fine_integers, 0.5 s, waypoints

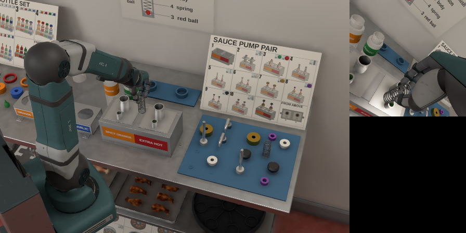R 428 206 253, 0 -1 -100, 88 47 0, 20, tips 15 29 124, 21 64 125, 4 63 125. Base. Camera -166 -826 1350, 41 57 -71, 80 -61 -3
42779,20581,25343,16208,26846,-73,1974,1510,2871,12428,2148,6364,12510,392,6326,12530,0,0,0

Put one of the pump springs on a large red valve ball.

42223,31725,24960,13451,28413,38,486,1550,3765,12204,2058,5715,12361,414,6124,12434,-6,2,5
